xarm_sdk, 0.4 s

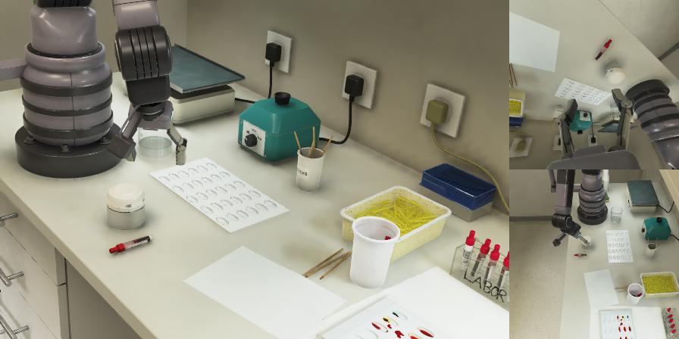R 394 -54 177, -34 31 -89, -67 -75 0, 59. Camera 1130 -524 597, -67 60 -45, 64 77 7
arm.set_servo_cartesian([393.8, -54.4, 177.0, -179.8, 27.4, -41.6])
arm.set_gripper_position(545)

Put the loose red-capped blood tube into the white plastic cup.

arm.set_servo_cartesian([373.5, -80.9, 146.1, -179.6, 37.0, -55.6])
arm.set_gripper_position(445)
